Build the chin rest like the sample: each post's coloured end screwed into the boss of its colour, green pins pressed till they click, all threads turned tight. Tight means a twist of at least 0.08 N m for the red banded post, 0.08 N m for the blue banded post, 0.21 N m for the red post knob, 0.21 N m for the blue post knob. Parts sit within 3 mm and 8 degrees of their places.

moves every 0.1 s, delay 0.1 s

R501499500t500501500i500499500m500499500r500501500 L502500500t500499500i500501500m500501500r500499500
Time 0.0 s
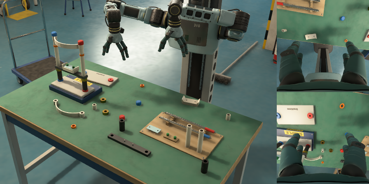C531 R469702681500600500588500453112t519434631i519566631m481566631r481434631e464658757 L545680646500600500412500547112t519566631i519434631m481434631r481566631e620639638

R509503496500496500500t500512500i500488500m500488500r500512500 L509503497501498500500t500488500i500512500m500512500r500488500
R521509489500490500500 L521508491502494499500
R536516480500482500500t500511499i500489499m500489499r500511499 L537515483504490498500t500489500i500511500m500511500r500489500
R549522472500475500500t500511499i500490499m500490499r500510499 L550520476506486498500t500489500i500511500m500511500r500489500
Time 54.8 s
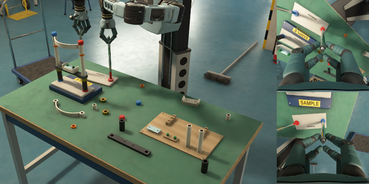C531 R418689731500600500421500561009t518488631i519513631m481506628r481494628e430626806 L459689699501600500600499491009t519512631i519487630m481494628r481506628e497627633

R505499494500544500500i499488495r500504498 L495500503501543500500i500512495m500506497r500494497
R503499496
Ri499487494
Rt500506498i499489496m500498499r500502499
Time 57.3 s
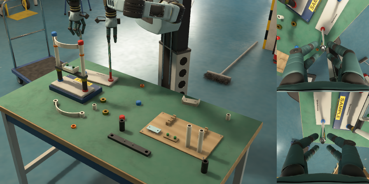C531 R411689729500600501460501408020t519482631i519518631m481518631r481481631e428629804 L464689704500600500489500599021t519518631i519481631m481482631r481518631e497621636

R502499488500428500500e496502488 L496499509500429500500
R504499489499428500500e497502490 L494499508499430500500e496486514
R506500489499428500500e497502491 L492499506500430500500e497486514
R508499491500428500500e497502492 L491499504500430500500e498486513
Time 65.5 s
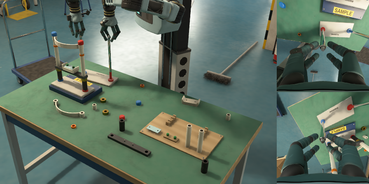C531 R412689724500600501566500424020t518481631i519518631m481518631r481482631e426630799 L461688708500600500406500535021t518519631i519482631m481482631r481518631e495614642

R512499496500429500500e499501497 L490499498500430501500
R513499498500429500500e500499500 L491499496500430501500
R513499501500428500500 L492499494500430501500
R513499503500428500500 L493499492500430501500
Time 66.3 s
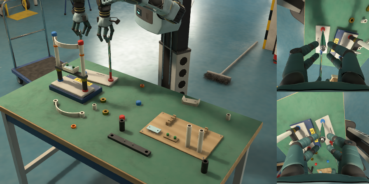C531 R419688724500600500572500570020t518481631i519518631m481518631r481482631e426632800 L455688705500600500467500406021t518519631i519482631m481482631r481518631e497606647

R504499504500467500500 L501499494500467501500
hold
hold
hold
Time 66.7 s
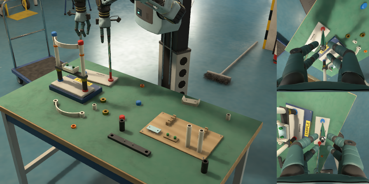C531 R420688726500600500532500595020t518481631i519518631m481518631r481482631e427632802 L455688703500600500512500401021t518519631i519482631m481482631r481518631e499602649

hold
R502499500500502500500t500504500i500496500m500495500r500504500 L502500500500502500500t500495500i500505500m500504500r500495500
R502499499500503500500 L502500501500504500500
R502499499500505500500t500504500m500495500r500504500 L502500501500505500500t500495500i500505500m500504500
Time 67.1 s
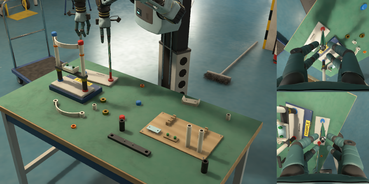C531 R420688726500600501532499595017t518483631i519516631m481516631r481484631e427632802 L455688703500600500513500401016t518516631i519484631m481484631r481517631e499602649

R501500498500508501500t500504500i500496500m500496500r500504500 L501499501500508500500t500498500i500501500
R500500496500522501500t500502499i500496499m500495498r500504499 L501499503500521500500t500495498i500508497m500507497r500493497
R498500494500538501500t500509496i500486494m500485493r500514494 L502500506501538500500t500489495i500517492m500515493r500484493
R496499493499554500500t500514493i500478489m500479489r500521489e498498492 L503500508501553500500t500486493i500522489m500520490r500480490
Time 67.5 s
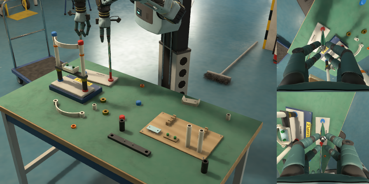C531 R420688725500600500546500589011t518486631i519513631m481511630r481488630e427632801 L455688704500600500498500400010t518513631i519487631m481489629r481511630e498603649

R494499493499564500500i500478489m500482490e499495493 L505499509500563500500t500487494i500520490m500514493r500486493
R492499494500569500500t500514494i500478489r500516492 L507499510500567500500m500512495
R491499496500571500500i500479489m500485492 L509499509500569500500t500488495m500511495
R490499498500572500500r500515492 L510499507500570500500i500520491
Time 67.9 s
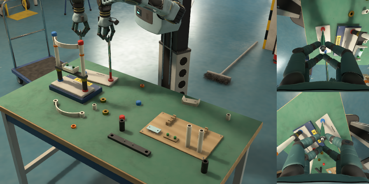C531 R417689723500600500593500537007t518488630i519511630m481505628r481494628e426631799 L456689707500600500434500425008t518512630i519488630m481494628r481505628e496607647

R490499500500572501500i500479490e500496498 L512499505500570500500i500519491r500489495
R491499503500572501500 L513499503500570500500
R492499505500572500500t501513495i500480490m500486493r500514492 L513499501500570500500m500510495r500490495
R493499507500572500500 L513499499500571500500
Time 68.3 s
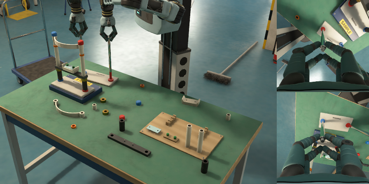C531 R413689723500600500591500458007t518488630i519511630m481505628r481494628e426630799 L459689708500600500400500495008t519512630i519488630m481494628r481506628e495612644

R494499509500572500500e502498505 L512499496500571500500t500489496i500518492m500509496e502511489
R497499510500572500500t500512495i500482491m500487493r500513493e502497506 L511500494500570500500e503511488
R499499511500572500500m500488494r500512494e503497507 L510499492500570500500i500517492r500491496e504510487
R502499511500571500500t500511496i500483492e503498509 L509500491500570500500t500490496m500509496
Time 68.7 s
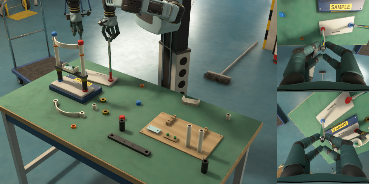C531 R411689726500600500531500405008t518487630i519511630m481505628r481494628e427630801 L462689707500600500427500568008t519512630i519488631m481494628r481506628e495616641

R504499511500571500500m500489494r500511494e503498508 L507500490500570500500
R507499510500572500500e503498508 L505499489501571500500i500516493m500507496r500492496
R509499509500572500500e503498508 L503499488501571500500t500491497i500515494m500507497r500493497
R511499508500572500500t500511496i500484493m500490495r500510495e503498507 L500500488500571500500
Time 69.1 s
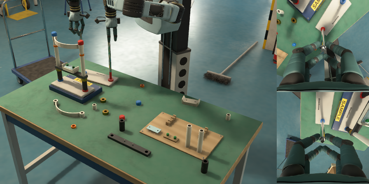C531 R411689730499600500452500412008t518487630i519511630m481505628r481494628e428629804 L464689704500600500498500600009t519512630i519487631m481494628r481506628e497620636

R512499506500572500500i500485493e503497507 L498500489500570501500m500506497
R513499504500572499500t501510496 L496500490500570501500t500492497i500514494r500494497
R514500501500572499500m500491495r500509495 L494500491500570500500m500505497r500495497
R514500499500572500500 L493500493500571500500t500493497i500513495m500504498r500495498
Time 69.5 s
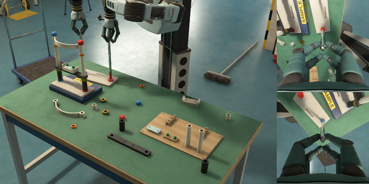C531 R414689732500600500403500475008t518488630i519512630m481505628r481494628e429628807 L463689701500600500570500571009t519512631i519487631m481494628r481506628e498624633

R514500497500572500500t500509497m500492496r500509496e500497498 L492500495500571500500r500496498
R513499494500571500500i500485493e500493496 L491500497500571500500
R512499492500571500500 L491500499500570500500
R510500491500568500500 L491500501500567500500
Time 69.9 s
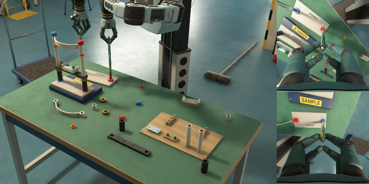C531 R418689732500600500415500553008t518488630i519512630m481505628r481493628e430627807 L459689699500600500600500499009t519512631i519487631m481494628r481506628e497628632

R508500491500562500500 L492500503500561500500e494503506
R506500493500543500500t501507497i499486494m500493497r500508496 L495500502500543500500i501514494m500505498r500495498e496501504
R503500495500524500500
R502500498i499487494m500494497r500507497
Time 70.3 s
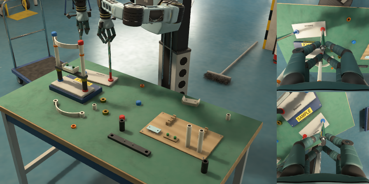C531 R420689729500600500464500593008t518488630i519512630m481505628r481493628e429626805 L457689700501600500581500441009t519512631i519487631m481494628r481506628e496630634

Ri499487494
hold
hold
R501499499500498500500t500504498i500493497m500497498r500504498 L502500499500499500500t500496499i500507497m500503499r500497499
R501499500500496500500t500499500i500500501m500501500r500501500 L502500499500497500500t499500500i500499500m500500499r500500499
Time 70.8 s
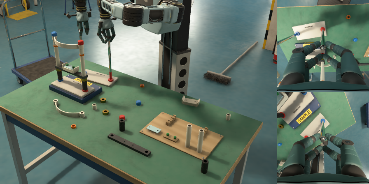C531 R420689729500600500468500595008t519488630i519512630m481505628r481493629e429625804 L456689700501600500578500438009t519512631i519487631m481494628r481506628e495630634

R501499500500495500500t500498500i500502500m500502500r500498500 L502500499500495500500t500502500i500498500m500498500r500502500
R501500500500493501500t500496500i500504500m500504500r500495500 L503500499500492501500t500504500i500496500m500496500r500504500
R500500502500483501500t500496500 L505500498500477501500t500504500m500496501r500504501
R499500503500472500500t500498500 L507499497500460500500m500497500r500503500
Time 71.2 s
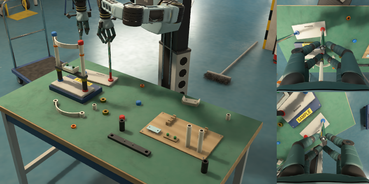C531 R420689729500600500463500593013t519485630i519515631m481508628r481491629e429626805 L457689700500600500581500442014t519515631i519485631m481492628r481508628e495630634

R498499505500460500500m500505501r500496501 L510499497500443500500m500495501r500506501
R497499506500454500500t500499501i500501500m500506502r500495502e501503504 L512499499500433500500t500501500i500499500m500494502r500506502
R495499506500450500500m500507502r500495502e501502503 L513499501500427500500t500501500m500494502r500506502
R494499505500449500500i500501500r500496501e501501503 L513499503500425500500
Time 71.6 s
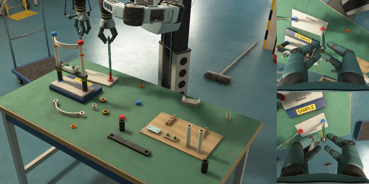C531 R419689731500600500431500572018t519483630i519517631m481513629r481486629e429627806 L459689699500600500600500492019t519517631i519482631m481486629r481514629e497628633

R494499503500448500500t500499500r500497501 L512499505500424500500m500497501r500503501
R493499502500448500500m500502501 L511500507500424500500e500487505
R493499501500448500500 L509500509500424500500
R493499500500448500500r500499500 L507500510500424500500
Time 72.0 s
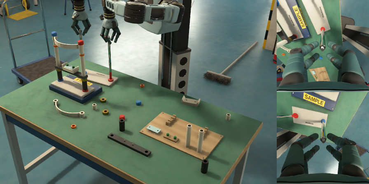C531 R416689732500600500403500522020t519482631i519518631m481517631r481483631e430628807 L463689701500600500571500570020t519518631i519482631m481482631r481518631e498625633

R493499498500448500500 L504499511500424500500
R493499497500448501500e498500495 L502499512500424500500
R494500496500448501500e498499494 L499499512500424500500
R495500495500448500500 L497499511500424500500
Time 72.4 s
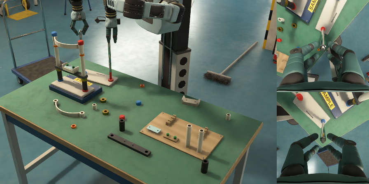C531 R414689732500600500407500464020t519481631i519518631m481518631r481482631e429629806 L464689704500600500493500600020t519518631i519482631m481482631r481518631e496621636

R496499494500448500500 L495500509500424500500e496486514
R497499493500448500500 L492500507500424500500
R497499493500448500500 L491500505500424500500
R498499492500448500500 L490499503500424500500
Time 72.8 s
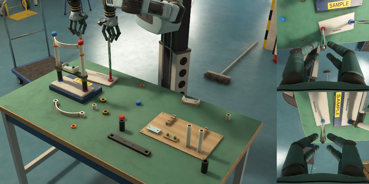C531 R412689730500600500442500418020t519481631i519518631m481518631r481482631e428629804 L462689707501600500420500560020t519518631i519482631m481482631r481518631e495617641

R499499491500448500500e497500491 L490499501500424501500
R501499491500448500500e497500491 L490499498500424500500
R503499491500448501500e497499490 L490499496500424500500
R504499492500448500500e498499493 L491499493500424500500
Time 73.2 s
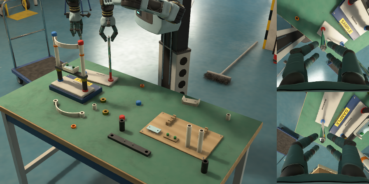C531 R411689727500600500498500400020t519481631i519518631m481518631r481482631e427629802 L458689708500600500403500478020t519518631i519482631m481482631r481518631e495612644

R504499492500448500500 L493499491499424500500
R505499492500449500500 L495499490500425500500
R506499493500451500500 L497500489500428500500
R507499494500455500500 L499500489500434500500e508483506
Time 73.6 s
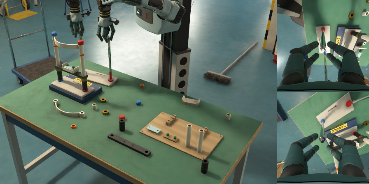C531 R411688725500600500554500416020t519481631i519518631m481518631r481482631e427629800 L455689706501600500454500411020t519518631i519482631m481482631r481518631e496608646

R506500496500468500500 L500499492500454500500e506487505
L501499496500475500500
hold
R501499500
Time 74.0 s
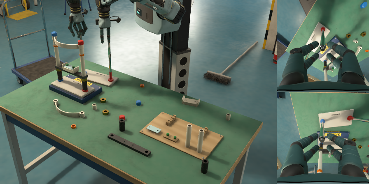C531 R413689723500600500583500444020t519481631i519518631m481518631r481482631e426630798 L455689703500600500511500401020t519518631i519482631m481482631r481518631e498603648

hold
hold
R501499500500502500500t500505500i500496500m500495500r500505500 L502500500500502501500t500496500i500505500m500504500r500495500
R501499500499503500500 L502500500500503501500
R500499501499505501500t500505500i500496500m500495500 L502499501499505501500t500496500i500505500m500505500r500495500
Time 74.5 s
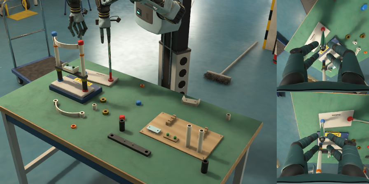C531 R413689723500600500583500445019t519482631i519517631m481517631r481482631e426630798 L455689703500600500513500401019t519517631i519483631m481482631r481517631e498603648

R500499501500506501500t500502500i500496500m500496500r500504500 L502499501499507500500t500499500i500501500m500501500r500499500
R499500502500513500500t500504498i500495498m500494497r500506498 L502499503499517500500t500495498i500509497m500508497r500491497
R499500502500520500500t500509496i500488495m500487494r500512495 L502500504500528500500t500488495i500518492m500517492r500482492
R498500503500527500500t500511495i500484492m500485492r500515492e501498503 L502500506500539500500t500485493i500524488m500522489r500477488
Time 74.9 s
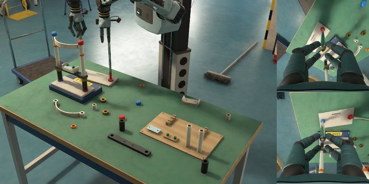C531 R412688724500600500579500439011t519486631i519514631m481511631r481488631e426630799 L455689704500600499504499400011t519514631i519487631m481487630r481512631e498603648

R498499504500532500500m500488494r500512494 L503500507500546500500i500521489m500515492r500485491
R498499505500534500500t500510496i500484493m500490495 L504499507500549500500i500521490r500487493
R499499505500535500500t500512495i500482492m500488494r500512494 L505499507500550500500t500487495i500520491m500513494
R499499505500535500500 L507499507500551500500t500488495i500519491m500512494r500488494
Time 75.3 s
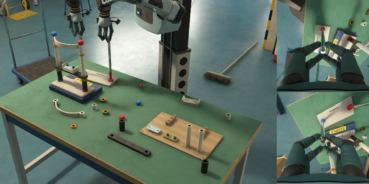C531 R411689725500600500555500416008t519488630i519512630m481505628r481494628e427630800 L455689706500600500457499410008t519512630i519488630m481494628r481505628e496607647

R500499505500535500500 L508499506500551500500
R500499505500535500500e501497502 L508500505500552500500i500518491r500489494
R501499506500535500500e502496504 L509500504500551500500t500489496i500518492m500511495r500490495
R501499506500536500500 L509499503500551500500i500517492m500510495
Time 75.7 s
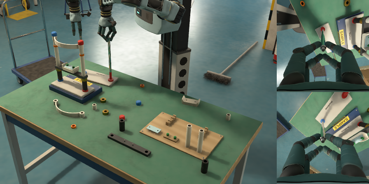C531 R410689727500600500518500402008t519488630i519512630m481505628r481494628e427630802 L457689708500600500415500448008t519513630i519488631m481494628r481505628e495611645

R502499506500536500500 L510499502500551500500
R503499505500535500500 L510500500500551500500m500510496
R503499505500535500500 L510500499500551500500t500490496i500516493m500509496r500491496
R504499505500535500500 L510500498500551500500i500515493r500492496
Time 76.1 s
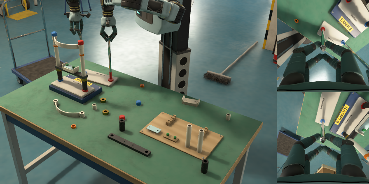C531 R410689729500600500477499403008t519488630i519512630m481505628r481494628e428629803 L460689708500600500400500504008t519513630i519488631m481494628r481505628e495614643

R504499505500535500500 L510500497499551500500m500508496e501507493
R505499505500535500500 L509500496499552500500t499491496r500492496e502506493
R505499505500535500500 L508500495500552500500i500514494m500507497
R506499504500536500500e502496504 L507500494500551500500t499491497
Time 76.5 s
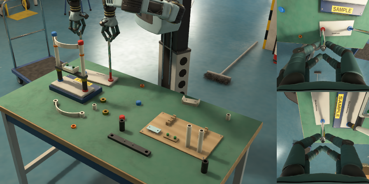C531 R411689730499600500441499419008t519488630i519512630m481505628r481494628e429629805 L462689707499600499419500558008t519513630i519488631m481494628r481505628e495616641

R506499504500536500500 L507500493500551500500
R506499503500536500500 L506500493500551500500i500515493m500508496
R507499503500535500500 L505500492500551500500
R507499502500535500500t500511496m500489495r500511495 L503500492499551500500i500514494m500507497r500493497
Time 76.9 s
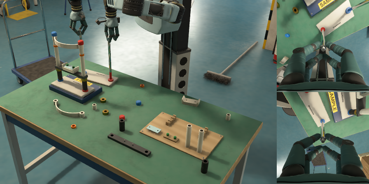C531 R413689732499600500414499449008t519488630i519512630m481505628r481494628e429629807 L464689705499600500464500593008t518513630i519488631m481494628r481505628e496619637

R507499501500535500500 L502500492499552500500i500513494
R507499501500535500500 L501500492499552499500t500492497m500506497r500494497
R507499501499535500500e501497500 L500500492500552499500
R507499500499535500500t500510496i500484493m500490495r500510495 L499500492500551499500t500493497e503506494
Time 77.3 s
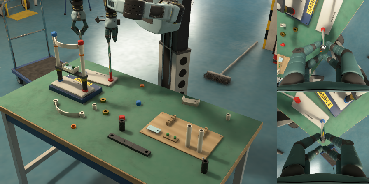C531 R414689732499600500401499487008t519488630i519512630m481505628r481494628e430629807 L464689703499600499522501598009t518512630i519488631m481494628r481506629e497623635

R507499499500536500500m500491496 L498500492500551500500
R507499499500536500500t500509496i500485493m500492496r500509495 L497500493500551500500i500513495m500505498
R507499498500536500500r500509496 L496500494500551500500
R507499497500535500500i500486494 L495500495500551500500m500506497
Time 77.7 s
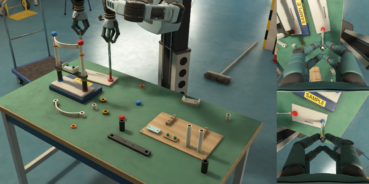C531 R416689732499600500404499527008t519488630i519512630m481505628r481494628e430628808 L463689700500600500572500569009t519512630i519487631m481493628r481506628e498625633

R507500497500535500500 L494500496499552500500i500514494
R506499497500535500500i500485494 L494500497499552500500
R506499496500535500500i500485493e499496496 L494500498500552500500
R505499495500536500500t500506498i500490496m500496498r500504498e499495495 L493500500500551500500
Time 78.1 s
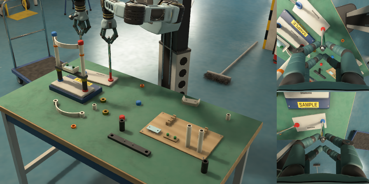C531 R418689731499600500422500562008t518488630i519512630m481505628r481494628e430628807 L460689699500600500598500518009t519512630i519487631m481493628r481506628e497627633

R505500495500535500500t501503499i500494498m500501500r500501500e499495495 L493500501500551500500
R504500495500534500500e499496495 L494500502500549500500
R504500495500531500500t501504499m500499500 L495500502500544500500
R503500496500522500500t500505499i499492497m500497499r500503499 L497500502500531500500t500492497i501515494m500507497r500493497
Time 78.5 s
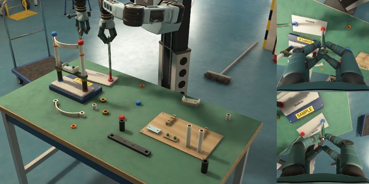C531 R419689730499600500452500588009t518487630i519513630m481507628r481493629e429626806 L458689699500600500592500461009t519512630i519487631m481493628r481506628e496630633

Rt500504499i499494497m500498499r500501499
Ri499494497
Ri499494497
R501499500i499493498
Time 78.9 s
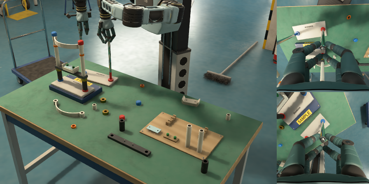C531 R420689729499600500470500595010t518487631i519513630m481507628r481493629e429626805 L457689700500600500579500438008t519512630i519488631m481494628r481506629e495630634

hold
Rt501505498i499492497m500497499r500503499
Rt501506498i499491497r500504499 Lt500495498i500511496m500505498r500495498
Ri499491497m500496499 L502500499500499500500t500498499i500504498m500502499r500498499
Rt500507498i499489496m500495498r500505498 L502500499500497500500t500501500i500499500m500499500r500501500
Rt500508497i499488495m500494497r500506497 L502500499500496500500t500503500i500497500m500497500r500503500
Ri499488495m500493497r500507497 L502500499500493500500t500504500i500496500m500496500r500504500
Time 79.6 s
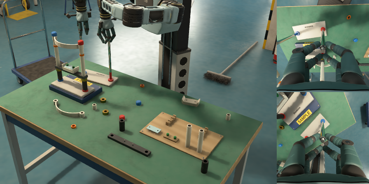C531 R420689729500600500470500595009t519487631i519512630m481506628r481493629e429626805 L457689700500600500579500439011t519513630i519486631m481493629r481506629e495630634

Rt500509497i499487495 L504499498500481501500e502494499
Rt500508497i499488495 L506499497500467501500m500496500r500505500
Ri499488495 L509499497500454500500m500495501r500506501
Ri499489495m500495497r500506497 L510499498500446500500t500501501i500499500m500494502r500507502
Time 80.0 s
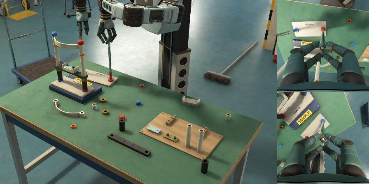C531 R420689729500600500470500595009t518487631i519512630m481506628r481493629e429625805 L457689699499600500589500454018t519517630i519483631m481489629r481510629e496629634

Rt501507498i499489496m500495498r500505498 L511499499500442500500m500495502
Ri499489496 L511499501500441500500r500504501
Ri499490496 L511499503500440500500t500501500m500498501e502491501
Rt500506497i499490496m500496498r500504498 L510499504500440500500
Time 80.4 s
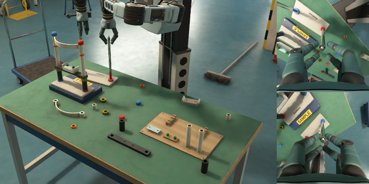C531 R420689729500600500470500595009t519487631i519513630m481506628r481493629e429625805 L460689699500600500599500515020t519518631i519482631m481483630r481517631e497627633

Rt500506498i499491497m500497499 L509499505500442500500m500499500
Rt500505498i499492497m500498499r500503499 L507499505500448500500m500499500
Ri499491497m500497499 L505499504500464500500
Ri499491497
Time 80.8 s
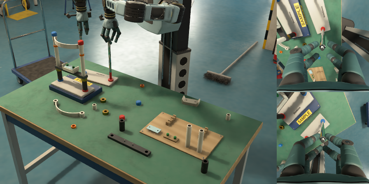C531 R420689729500600500470500595009t518487631i519513631m481506629r481493629e429625805 L463689700500600499569500573021t519519631i519482631m481482631r481518631e498624633

Ri499491497 L502500501500493501500
Ri498491496
Ri498492496m500497499
Ri498492497
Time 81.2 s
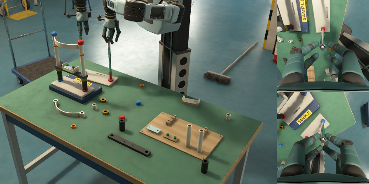C531 R420689729500600500470500595009t518487631i519513631m481506629r481493629e429625805 L463689701500600499556501583021t519519631i519482631m481482631r481518631e497624634

Ri498492497m500498499 Lt500495500i500505500m500505500r500496500
Ri498492497m500497499 L501499499501502500500
Ri498492497 L500499499501504499500t500495500i500505500r500496500
Ri498492497 L500499499501505499500t500496500i500504500m500504500r500496500
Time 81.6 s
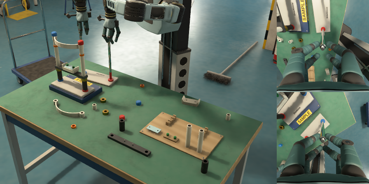C531 R420689729500600500470500595009t518487631i519513630m481506629r481493629e429625805 L463689701499600500556501583013t519515631i519485631m481485631r481515631e498624633

Ri498492497 L499500499500511500500t500496498i500507497m500506498r500494498
Ri498492497 L498500498500520500500t500490496i500516493m500514494r500486494
Ri498492497 L497500496500531500500t500488494i500520490m500518491r500483491
Ri498492497m500498499 L496499496500539500500t500489495i500518492m500512494r500488494
